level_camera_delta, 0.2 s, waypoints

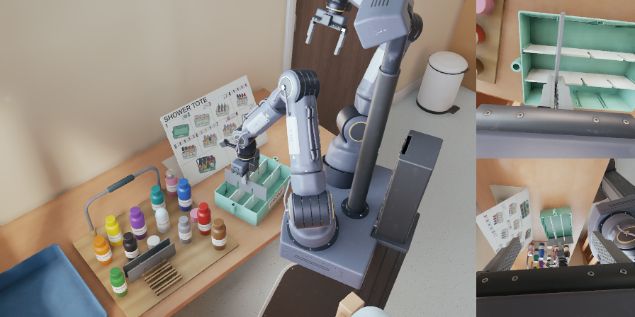R 302 942 1547, -24 92 -30, 77 0 -64, 110. L 20 1277 1195, 0 100 0, 57 0 82, 3. Base. Camera 1412, 0 70 72, 100 0 0

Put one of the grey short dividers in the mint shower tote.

R500500499 L500530500500500500497 B500500500
